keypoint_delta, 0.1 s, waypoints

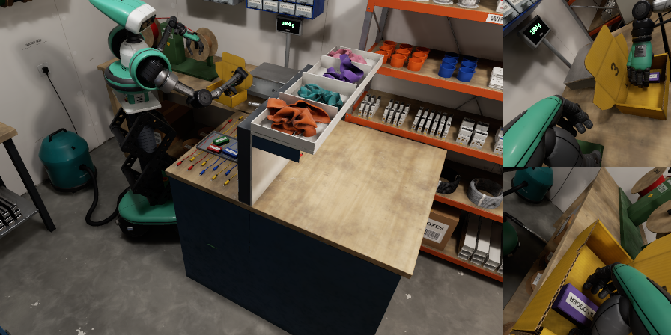R -116 1095 2054, 13 98 13, -76 1 65, 62, tips 15 8 125, 22 84 126, 4 85 125, -12 85 121, -28 88 109. L -344 882 2231, 7 100 1, -99 7 -12, 35, tips 15 -22 124, 21 -71 126, 4 -72 125, -12 -72 121, -27 -74 109. Base. Camera 1982, 1 63 78, 100 -1 0

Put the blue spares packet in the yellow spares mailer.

R500499500499501500500501501t500500499i500499500m500500500r500500500l500499500 L500501500495499499504499500t500500500i501500500m500501500r500501501l500501500 B500500500
